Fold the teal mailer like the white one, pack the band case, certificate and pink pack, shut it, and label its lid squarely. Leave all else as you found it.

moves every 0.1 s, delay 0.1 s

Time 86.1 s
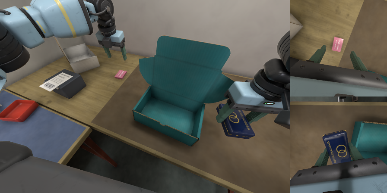C549 R558568290500600500401500517059e623519249 L463567381505598518596500472077e414519308 E513548

R443499532501515500500e451492544
R443499533501515500500e447491539
R443500533501512500500
R444502532501507501500
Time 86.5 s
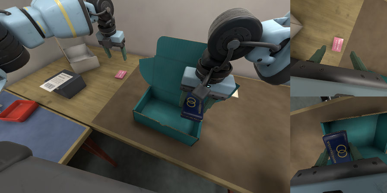C549 R533567303501600500408501539059e602515269 L463567381505598518596500472077e414519308 E513548

R451505528500503501500
R464510521
R479520513501500500500
R493533506
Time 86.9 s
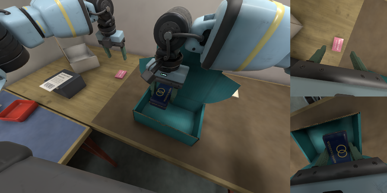C549 R512569314500600499411501545059e580516279 L463567381505598518596500472077e415519308 E513548

R500540503e502518503
R502543501e501519503
R501534500e502517502
R500520500e501510501
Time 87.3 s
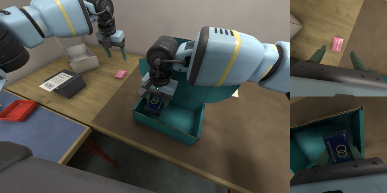C549 R509586316500600500411500545059e578524281 L463567381505598518596500472077e414519308 E513548

R500509500
R500506500
R500505500
hold
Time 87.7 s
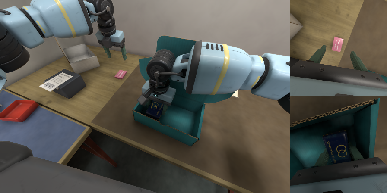C549 R509592316500600500411500545059e578527282 L463567381505598518596500472077e414519308 E513548

hold
R500502500500500500511
hold
hold
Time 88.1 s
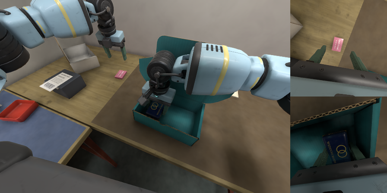C549 R509593316500600500411500545070e578528282 L463567381505598518596500472077e414519308 E513548

hold
R501485500
R500457500
R506441497
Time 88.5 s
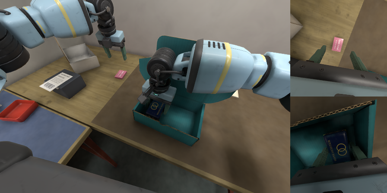C549 R510588316500600500411500545070e578527282 L463567381505598518596500472077e414519308 E513548

R518442491
R533460483
R548482476e546487477
R558496471
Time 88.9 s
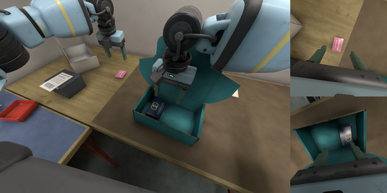C549 R520567311500600501410500545070e587516277 L463567381505598518596500472077e415519308 E513548

R560501470
R561502469
R560502469e551506455
R560502470499502500500e546507451
